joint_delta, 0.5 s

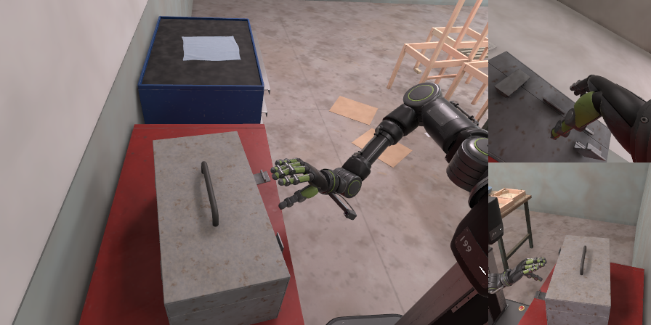R joints 87 99 55 129 -95 55 -20, 465 -189 1033, 92 31 -24, 23 7 97, 83, tips 16 -2 114, 25 99 110, 7 102 115, -11 102 110, -29 97 91. Torso joints 774. Camera 619 286 1585, -9 -72 -69, -100 8 5

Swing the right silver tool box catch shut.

R513501517338404508695500t500501500i500501500m500500500r500500500l500500500
